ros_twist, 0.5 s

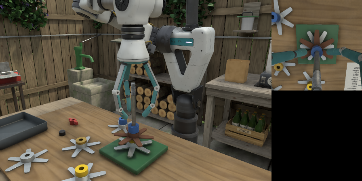R 501 124 146, 0 -1 -100, 43 91 -1, 50, tips 0 -31 199, 27 16 200, -27 16 199. Base. Camera 873 512 376, -67 -68 -29, -71 70 -1

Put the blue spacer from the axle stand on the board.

twist: {linear: {x: -0.001, y: -0.001, z: -0.067}, angular: {x: 0.00, y: 0.00, z: 0.00}}
gripper: {position: 0.050}
thumb: {thumb_x: 0.000, thumb_y: 0.000, thumb_z: 0.000}
index: {index_x: 0.000, index_y: 0.000, index_z: 0.000}
middle: {middle_x: 0.000, middle_y: 0.000, middle_z: 0.000}
cmd_vel: {linear: {x: 0.000, y: 0.000}, angular: {z: 0.000}}
